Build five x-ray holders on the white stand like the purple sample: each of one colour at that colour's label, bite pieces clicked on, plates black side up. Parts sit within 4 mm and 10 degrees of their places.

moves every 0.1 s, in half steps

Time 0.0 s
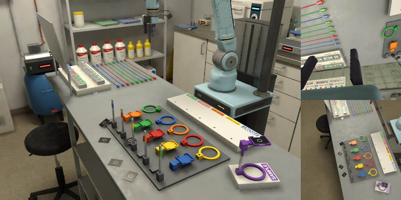C526 R505579600500600500550500413072e585515608

hold
R500494500
R500480500e500482500
R500464500e500464500
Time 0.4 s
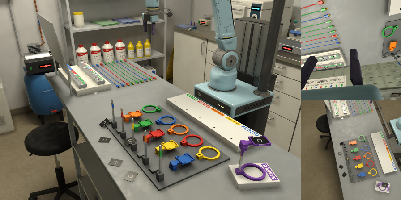C526 R505575600500600500550500413072e585514608

R500456500e500456500
R500456500e500458500
R500460500e500458500
R500474500e498466499
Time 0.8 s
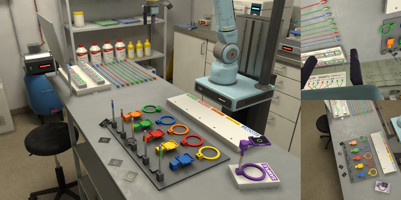C526 R505567600500600500550500413072e585504608

hold
hold
hold
R500498500
hold
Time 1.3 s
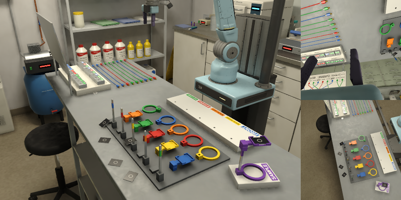C526 R505566600500600500550500413072e585503608

B500501500
B500507500
B500517500
B500528500
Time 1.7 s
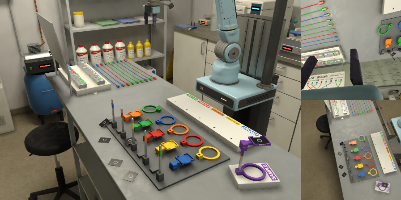C526 R507566596500600500550500413072e587503605

B500537500
B500545500
B500552500
B500557499
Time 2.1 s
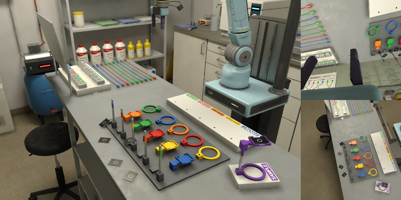C526 R516566580500600500550500413072e596503589

B500562499
B500564500
B500564500
B500564500
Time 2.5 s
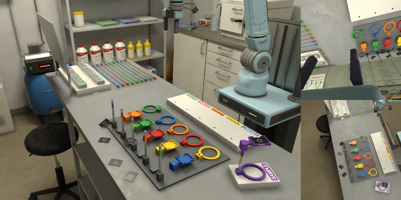C526 R532566553500600500549500413072e610503564

B500562500
B500559500
B500553500
B500546499
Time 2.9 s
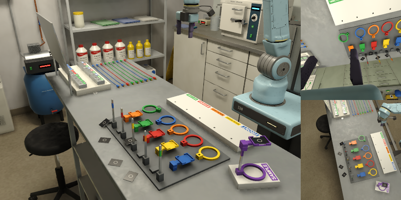C526 R545566532500600500549500413072e623503542

B500538499
B500529500
B500520500
B500510500
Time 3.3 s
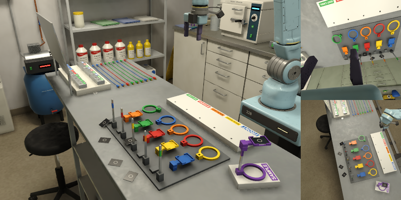C526 R550566522500600500549500413072e630502530

hold
hold
hold
hold
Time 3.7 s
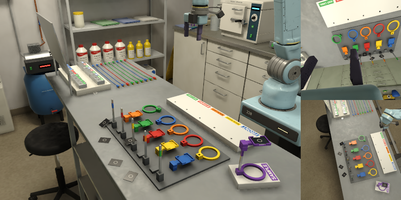C526 R550566522500600500549500413072e630503530

hold
R498502499500500500460
R486506491501500498460
R468516483503500495460
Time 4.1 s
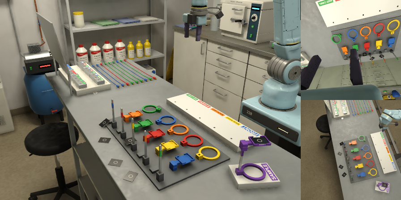C526 R548567521501600501549500413057e629503529

R438544467507500490467
R415568451509500486500
R401584443509500485500
R400588444509500485500
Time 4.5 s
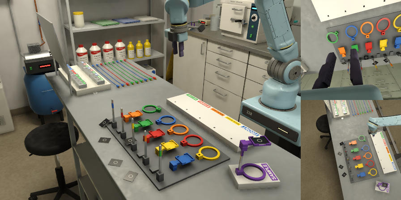C526 R530582510512599507549501413030e606512520

R406592447507500486500
R411596449506500487500
R433600464507500490500
R461602480
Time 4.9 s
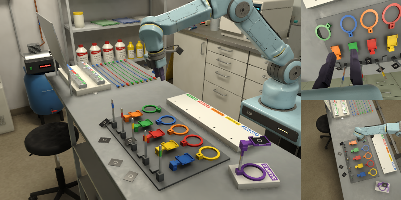C526 R513603501521597513550501413030e581533511

R484600492501500498500
R496596498
R498598499
R500598500
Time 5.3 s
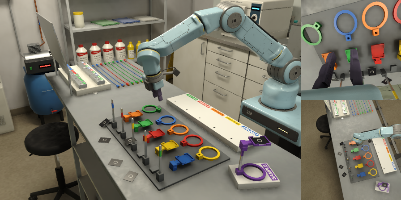C526 R512625500522597513550500413030e574541508

R499598502
R499594502
R500574500
R500546500
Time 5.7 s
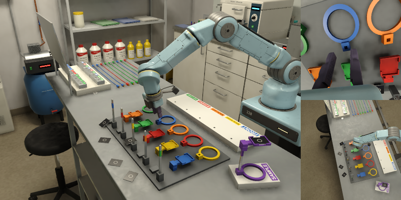C526 R511643500522597513550500413030e569550507

R500522500
R500508500
hold
hold
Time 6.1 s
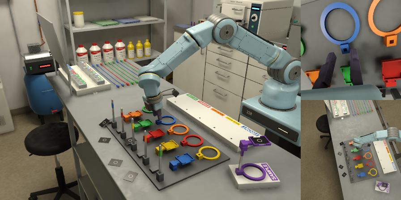C526 R511645500521597513550500413030e568551507

R500510500
R499520502
R500522504
R498518504
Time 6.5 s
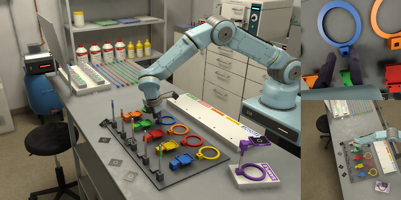C526 R511649501521597513550500413030e567553507

R499516502
R499514502
hold
R500502500
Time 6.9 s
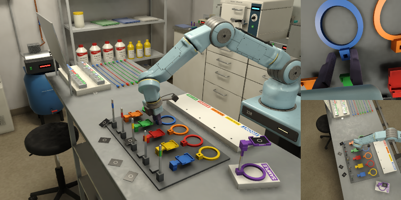C526 R511651501521597513550500413030e566555507

R500500500500500500470
hold
R500500500
hold
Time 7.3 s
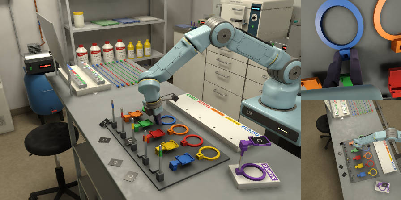C526 R511651501521597513550500413017e566555507

hold
hold
hold
hold
R500484500
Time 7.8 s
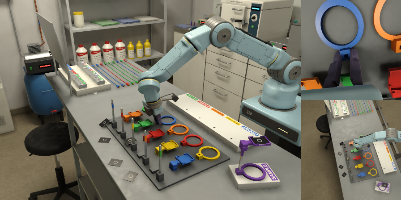C526 R511651501522597513550500413017e566555507

R504466497
R521456488
R544458477
R574472460
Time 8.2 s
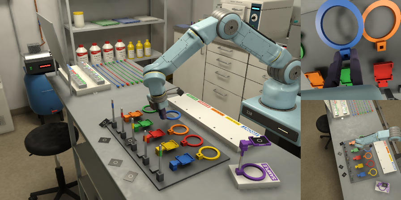C526 R518642498521597512550500413017e571547506

R598490447
R612498435
R617498433
R621500435
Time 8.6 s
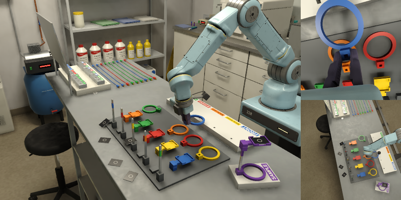C526 R539641485521597512550500413017e584535499

R619500434
R620500433
R616500435
R604500443
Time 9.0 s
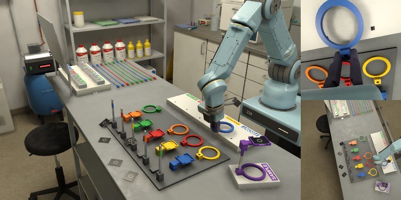C526 R568642469521597513550500413017e597528491

R589500451
R559498468
R533500482
R511500494
